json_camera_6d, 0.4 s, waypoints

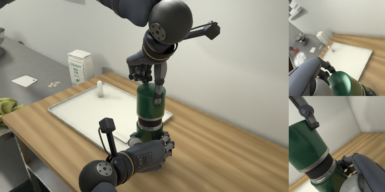R 13 115 633, -1 -15 99, 100 -3 0, 65, tips 21 9 125, 23 89 125, 5 88 125, -12 84 121, -28 84 109. L 16 -12 570, -2 85 52, 35 50 -79, 46, tips 15 -4 125, 15 -84 125, 6 -45 63, -10 -43 56, -22 -42 51. Base. Camera 533, 2 -85 -52
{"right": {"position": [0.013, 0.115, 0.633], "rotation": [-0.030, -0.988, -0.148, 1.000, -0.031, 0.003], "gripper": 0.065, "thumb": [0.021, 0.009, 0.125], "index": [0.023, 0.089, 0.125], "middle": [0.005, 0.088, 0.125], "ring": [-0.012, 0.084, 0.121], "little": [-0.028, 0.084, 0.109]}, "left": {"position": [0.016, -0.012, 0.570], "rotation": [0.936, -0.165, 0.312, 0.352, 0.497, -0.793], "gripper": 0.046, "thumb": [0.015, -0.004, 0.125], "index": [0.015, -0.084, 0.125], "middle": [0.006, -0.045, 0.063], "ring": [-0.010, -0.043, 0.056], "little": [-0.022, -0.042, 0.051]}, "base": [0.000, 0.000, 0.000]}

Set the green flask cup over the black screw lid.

{"right": {"position": [0.013, 0.121, 0.637], "rotation": [-0.020, -0.990, -0.138, 1.000, -0.021, 0.008], "gripper": 0.050, "thumb": [0.020, 0.061, 0.108], "index": [0.021, 0.058, 0.121], "middle": [0.005, 0.070, 0.122], "ring": [-0.012, 0.077, 0.120], "little": [-0.028, 0.084, 0.109]}, "left": {"position": [0.016, 0.011, 0.585], "rotation": [0.936, -0.165, 0.312, 0.352, 0.497, -0.793], "gripper": 0.031, "thumb": [0.016, -0.027, 0.124], "index": [0.017, -0.061, 0.122], "middle": [0.006, -0.044, 0.064], "ring": [-0.010, -0.044, 0.055], "little": [-0.021, -0.042, 0.051]}, "base": [0.000, 0.000, 0.000]}
